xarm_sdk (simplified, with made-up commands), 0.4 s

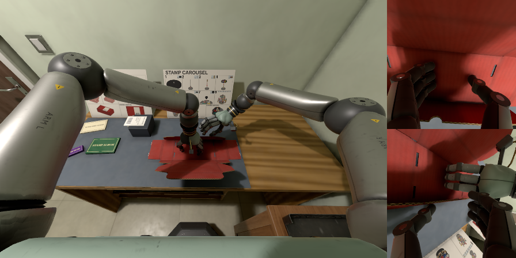R 573 -76 95, -26 71 -65, -23 61 76, 64, tips 0 -41 145, 23 41 147, 0 41 147, -23 41 147. L 506 15 29, 0 -1 -100, -2 100 -1, 65, tips 0 42 145, 23 -40 146, 0 -41 146, -23 -39 146. Base. Head 0 48. Camera 132 -1 611, 67 0 -74, 0 -100 0
right.set_servo_cartesian([573.2, -76.1, 95.0, 130.6, 0.5, -159.9])
right.set_gripper_position(430)
right.move_thumb(0.0, -40.8, 144.6)
right.move_index(23.0, 40.7, 146.5)
right.move_middle(0.0, 40.7, 146.7)
right.move_ring(-23.0, 40.7, 147.1)
left.set_servo_cartesian([506.0, 15.0, 29.2, -179.5, 0.3, -178.9])
left.set_gripper_position(437)
left.move_thumb(0.0, 42.0, 144.7)
left.move_index(23.0, -40.5, 146.3)
left.move_middle(0.0, -40.5, 146.4)
left.move_ring(-23.0, -38.6, 146.5)
base.move(0.0, 0.0, 0.0)
head.move(0.0, 48.0)

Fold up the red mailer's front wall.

right.set_servo_cartesian([553.8, -75.7, 81.9, 130.4, -0.4, -159.9])
right.set_gripper_position(424)
right.move_thumb(0.0, -39.8, 145.6)
right.move_index(23.0, 41.1, 146.5)
right.move_middle(0.0, 41.0, 146.7)
right.move_ring(-23.0, 41.0, 147.1)
left.set_servo_cartesian([504.0, 16.4, 16.4, -181.0, -0.1, -179.0])
left.set_gripper_position(333)
left.move_thumb(0.0, 39.5, 144.9)
left.move_index(23.0, -39.5, 148.3)
left.move_middle(0.0, -39.2, 147.3)
left.move_ring(-23.0, -48.7, 147.5)
base.move(0.1, -0.1, 0.0)
